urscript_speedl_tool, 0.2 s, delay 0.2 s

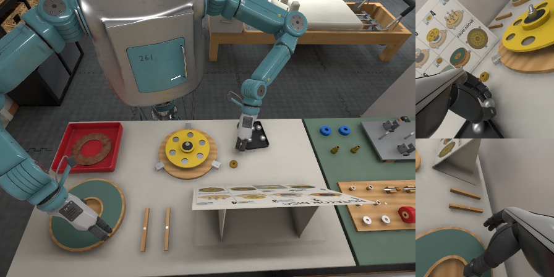R -302 648 145, -8 99 6, 79 10 -60, 89, tips 15 -5 124, 21 99 126, 4 99 125. L 154 714 461, 0 100 -1, 13 0 99, 20, tips 15 -29 124, 24 -64 125, 6 -65 126. Base. Camera 736, 3 83 56, 100 -3 0

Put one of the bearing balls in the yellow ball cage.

speedl(in_tool([0.000, 0.000, 0.000, 0.00, 0.00, 0.00]), a=5) # right
rq_move(18) # right
set_thumb([0.000, 0.000, 0.000]) # right
set_index([0.000, 0.000, 0.000]) # right
set_middle([0.000, 0.000, 0.000]) # right
speedl(in_tool([0.000, -0.001, -0.042, 0.00, 0.00, 0.00]), a=5) # left
rq_move(246) # left
set_thumb([0.003, -0.011, -0.005]) # left
set_index([0.000, 0.006, -0.003]) # left
set_middle([0.000, 0.010, -0.003]) # left
set_base([0.000, 0.000, 0.00])
